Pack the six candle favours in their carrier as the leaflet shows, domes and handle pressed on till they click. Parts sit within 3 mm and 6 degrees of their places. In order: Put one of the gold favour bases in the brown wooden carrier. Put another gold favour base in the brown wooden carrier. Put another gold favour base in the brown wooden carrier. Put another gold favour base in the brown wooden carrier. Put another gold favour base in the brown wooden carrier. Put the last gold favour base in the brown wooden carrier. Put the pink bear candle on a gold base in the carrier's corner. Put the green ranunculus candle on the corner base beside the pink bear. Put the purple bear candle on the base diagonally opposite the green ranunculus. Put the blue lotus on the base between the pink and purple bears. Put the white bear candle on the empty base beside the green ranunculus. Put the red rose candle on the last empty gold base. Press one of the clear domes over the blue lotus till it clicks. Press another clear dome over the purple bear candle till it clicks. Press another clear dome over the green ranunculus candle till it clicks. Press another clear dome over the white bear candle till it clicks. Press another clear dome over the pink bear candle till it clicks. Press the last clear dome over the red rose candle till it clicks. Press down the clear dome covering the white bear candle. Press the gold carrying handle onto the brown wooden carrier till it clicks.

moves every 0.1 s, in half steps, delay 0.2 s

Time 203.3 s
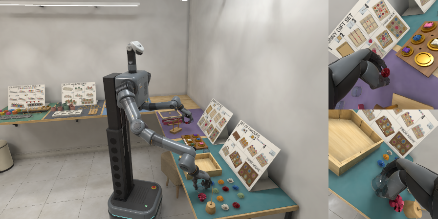C520 R551710491500600500596500528042t517518623i526577624m506576625r486543556e461634531 L550691674500600501401500511026t516476623i525433625m506435624r487459560e442659707

L497534406499528501500e535506503
L498540419499526499500e529506496
Rt503520496 L498542443499520499500e517504495
L498540467499514501500
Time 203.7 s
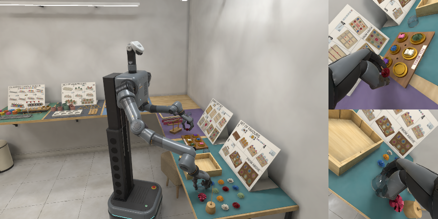C520 R551710491500600500596500528042t517518623i526577624m506576625r486543556e461634531 L549697653500600501405499531026t516476623i525433625m506435624r487459560e449660706

L499526487499508501500
hold
hold
hold
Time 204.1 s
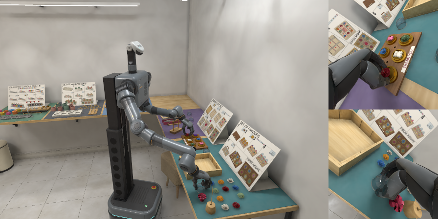C520 R551710491500600500596500528042t517518624i526577624m506576625r486543556e461635531 L548704646500600501408499540026t516476623i525433625m506435624r487459560e452661705

L500500500
L500502497
L499502496
L499502499
L499502499
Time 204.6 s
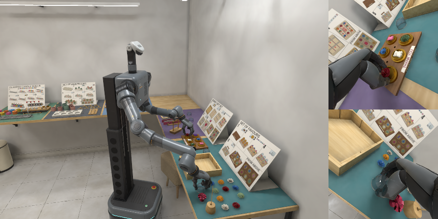C520 R551710491500600500596500528042t517518624i526577624m506576625r486543556e461635531 L548704646500600501408499540026t516476623i525433625m506435624r487459560e452661705

L500502500t501496500i500504500
Lt500499500i500501500
Lt500501500i500499500m500499500
Lt500501500m500498500
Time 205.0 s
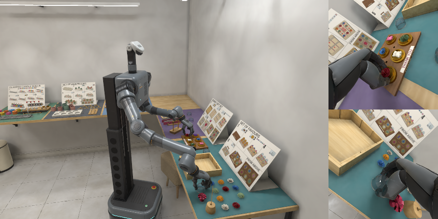C520 R551710491500600500596500528042t517518624i526577624m506576625r486543556e461635531 L548705646500600501408499540026t516476623i525432625m506435624r487459560e452661705

Lt500502500i500498500m500497500
Lt500503500i500498500m500497500
Lt500504500i500496500m500496500
Lt500502500i500495500m500495501r500500502
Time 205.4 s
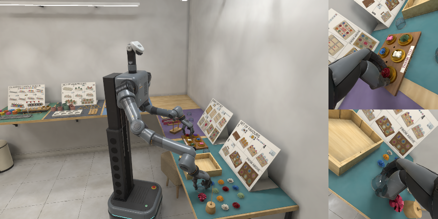C520 R551710491500600500596500528042t517518624i526577624m506576625r486543556e461635531 L548705646500600501408499540030t516478623i526431625m506433624r487459560e452661705

Lm500495501r500501504
Lt501500500r500501505
Lr500501504
Lm500499500r500500503
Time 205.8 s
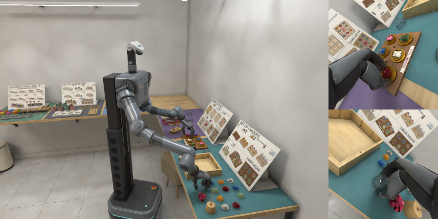C520 R551710491500600500596500528042t517518624i526577624m506576625r486543556e461635531 L548705646500600501408499540038t516481623i526426625m506428624r487459562e452661705

hold
hold
R500482503 L501486501499500499500
R501464507500498500500 L504468504
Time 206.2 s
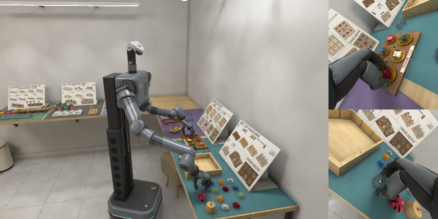C520 R551710491500600500596500528042t517518624i526577624m506576625r486543556e461635531 L548705646500600501408499540039t517481623i526425625m506426625r487460566e452661705

R501446526500494500500 L516452521499496499500
R504438547500492500500 L529442541500492500500t500503500i500498500m500497500
R507442571500490500500 L533442561499486501500t500508500i501492500m500491500
R512454589501490501500 L534446577499480501500t500512500i501488500m500488500
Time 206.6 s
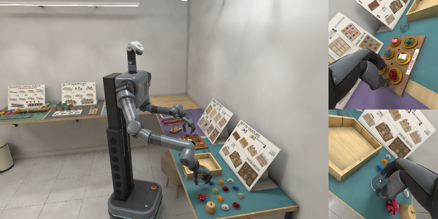C520 R552701495500600500595500531042t518518624i526577624m506575625r486543556e456635530 L551697649501600500408501538039t517481623i526425625m506426625r487460566e453661706

R511466597501490501500 L532452584500474500500
R511474600501490501500 L530454588501470499500
R511480603501488499500 L529458589500468500500
R511486603501488499500t501520496 L527462591500468500500
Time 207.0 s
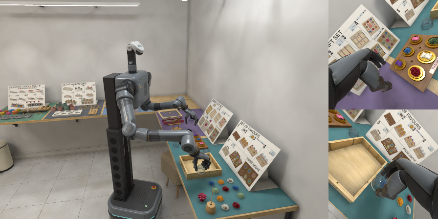C520 R554692514500600499593500538042t518518624i526577624m506575625r486543556e449638530 L558686666500600499403501522062t517492623i527414625m506414625r487460566e455660709

R511490603501490501500 L529464592501470501500
R512492604501490501500 L530468594503474500500
R514494603500490500500 L530472594501480499500
R512498604500490500500 L530474594500486500500
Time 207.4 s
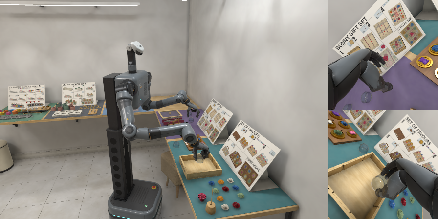C520 R556688537500600500589500545042t517518624i526577624m506576625r486543556e448642533 L564677686500600499400500499063t517493623i527413625m506413625r487460566e458660710

R511498603501490499500 L531476595500496500500
R511500603501488499500 L533482597501504499500
R512502604500488500500 L535490597501512499500
R514502603500490500500 L538498594500518500500
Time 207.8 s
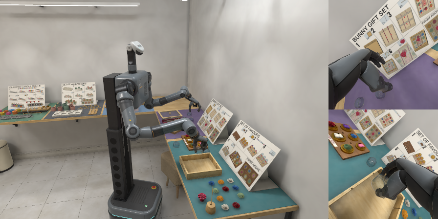C520 R559688559501600500586500552042t517518624i526577624m506576625r486543556e450645538 L571672707500600499400500492063t517493623i527413625m506413625r487460566e464658715

R513506601500490500500 L541508594499524499500
R513506601500490500500 L543518590499530499500
R511508603500490500500 L545532583501532499500
R511510603501490499500 L548544575500532497500
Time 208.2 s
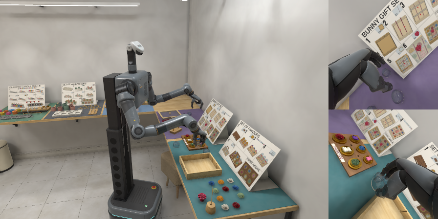C520 R562689582500600499581500559042t517518624i526577624m506576625r486543556e456648545 L580673728500600499400500508063t517493623i527413625m506413625r487460566e470652725

R513512601501490499500 L551562557499530499500
R514512600500490500500 L553572538500526500500
R511514600500490500500 L552576510501520499500
R511516600500490500500 L547570487501514499500
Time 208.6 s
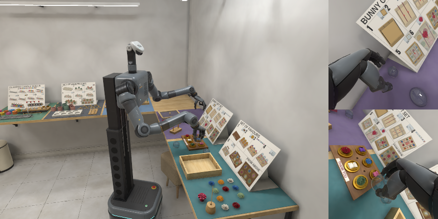C520 R564691605500600500576500565042t517518624i526577624m506576625r486543556e463650554 L591684743500600499405500531064t517493623i527413625m506413625r487460566e481645732

R510518593501490499500e537492542 L536554474501508499500
R509520583501492499500e541478519 L526536472501504499500
R506520561500494500500e539474505 L512518481
R505520541500496500500e531480502 L505504490
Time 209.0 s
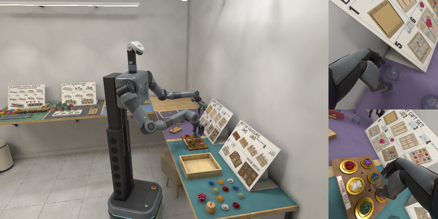C520 R567695626500600500571500570042t517518624i526577624m506576625r486543556e471649565 L600697741500600499408500539064t517493623i527413625m506413625r487460566e494641728

R502512520501498499500e514490501
R500504506e501498499
hold
R499500499
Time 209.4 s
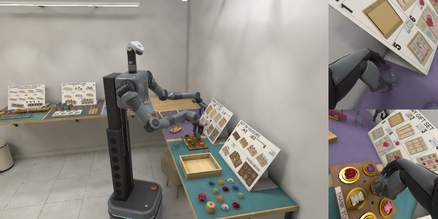C520 R568698634500600500569500572043t517517624i526577624m506576625r486543556e478645566 L602698739500600500408500540064t517493623i527413625m506413625r487460566e496641727

Rt502522495
hold
R501500499
R506500498t502523495i499488498m500490497
R510500496
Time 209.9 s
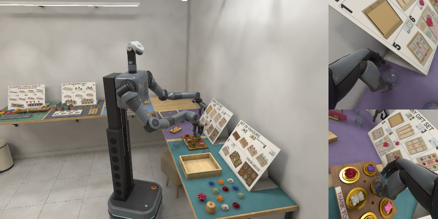C520 R568698634500600500569500572043t517517623i526578624m506576625r486543556e478645566 L601699739500600500408500540064t517493623i527413625m506413625r487460566e496641727

R512502495i499487498m500489497
R509502495t502524495
R506500498
hold
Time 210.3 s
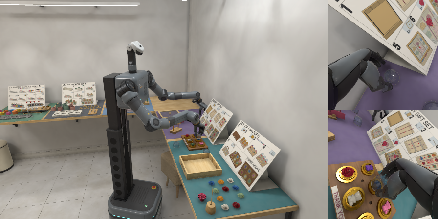C520 R570698633500600500569500572043t517517623i526578624m506576625r486543556e479644566 L601699739500600500408500540064t517493623i527413625m506413625r487460566e496641727

R499504499
R499510499
R500512500
R500510500
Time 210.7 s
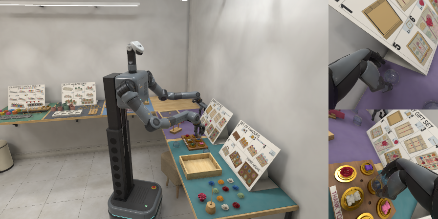C520 R570699633500600500569500572043t517517624i526578624m506576625r486543556e479644566 L601699739500600500408500540064t517493623i527413625m506413625r487460566e496641727

R500510500
R500512500
R499512499
R499510499
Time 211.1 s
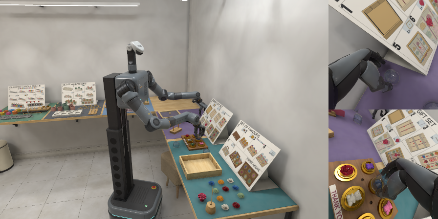C520 R570702633500600500569500572043t517517624i526578624m506576625r486543556e479644567 L601699739500600500408500540064t517493623i527413625m506413625r487460566e496641727

R500510500
R500512500
R500514500
R499518499
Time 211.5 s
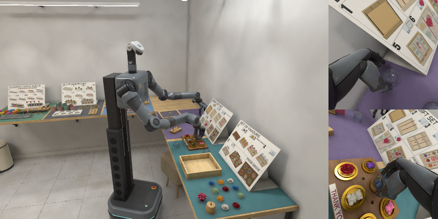C520 R570703633501600500569499572043t517517623i526577624m506576625r486543556e479645568 L601698739500600500408500540064t517493623i527413625m506413625r487460566e496641727

R499522499
R500528497
R501502499
hold
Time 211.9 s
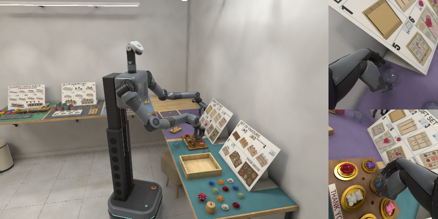C520 R570704633501600501569499572043t517516623i526577624m506575624r486543556e479645568 L601698739500600500408501540064t517493623i527413625m506413625r487460566e496641727

R503502500500500500500
hold
hold
hold
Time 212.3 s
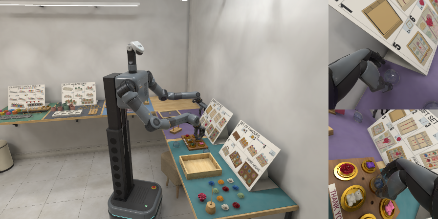C520 R570704633500600500569500572043t517516623i526577624m506575624r486543556e479645568 L602699739500600500408500540064t517493623i527413625m506413625r487460566e496641727

R500502500t501517497i499492499m500493498 L503508500
Rt500504500i500498500m500498500 L504516502
R499502499t500499500i500501500m500501500 L504526502
Rt500499500i500501500m500501500 L503532500
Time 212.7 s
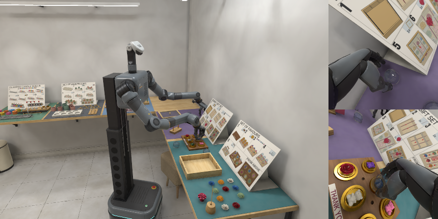C520 R570704633501600500569499572044t516516623i526577624m506576624r486543556e479645568 L602700739500600500408500540064t517493623i527413625m506413625r487460566e496641726

Rt500498500i500502500m500502500 L501538499
Rt500498500i500502500m500502500 L500538500t500495500i500502500m500503500
Rt500494500i501507500m500507500r500499503 L500530500t500490500i499507500m500508500
Rt500495500i501505500r500498506 L500522500t500487500i499511500m500512500
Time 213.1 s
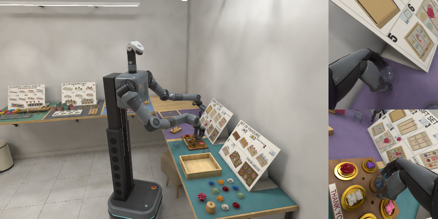C520 R570704633501600500569499572048t516514624i527579625m506578625r486543556e479645568 L602707740500600500408500540063t517493623i527413625m506413625r487460566e499640725

Rt501497500i500503500r500498508 L500512500t500495500i499511500m500510500
Lt500502500i500505500m500505500
Rr500500504 Lt500495499i500502499m500501499
Rr500500503 Lt502480497i500506499m500505498r500500498
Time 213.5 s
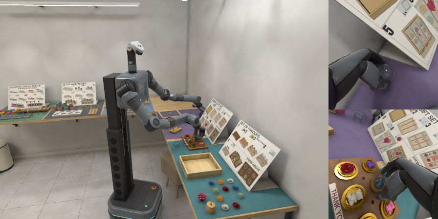C520 R570704633501600500569499572059t517509624i527584625m506584625r487541563e479645568 L602711740500600500408500540046t517485624i526422625m506424625r487460566e501640723

Lt503468493i499512498m500511497r500500497
Lt503468492i499515497m500513496
R500498500 L497498500t503468491i499519496m500516495r500500497
R500486500499500501500e508490491 L490486504t503470492r500500497
